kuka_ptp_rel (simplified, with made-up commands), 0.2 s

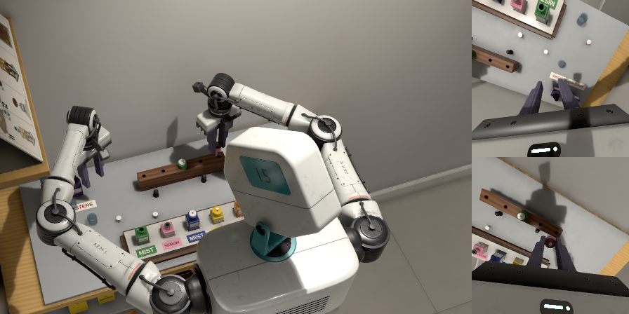R joints 91 9 -86 56 -91 94 28, 579 -64 145, 0 0 -100, 33 -94 0, 27. L joints 99 42 -98 70 -83 90 -123, 568 311 159, 0 0 -100, -50 87 0, 41. Torso joints 352. Base. Camera -544 404 1728, 54 -26 -80, -35 -94 7

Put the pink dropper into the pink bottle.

R: PTP_REL {A1 0.72, A2 -0.84, A3 0.36, A4 5.60, A5 0.58, A6 0.66, A7 -9.47}
R: GRIP(16.8)
L: PTP_REL {A1 0.01, A2 0.02, A3 0.00, A4 0.05, A5 0.00, A6 0.00, A7 0.03}
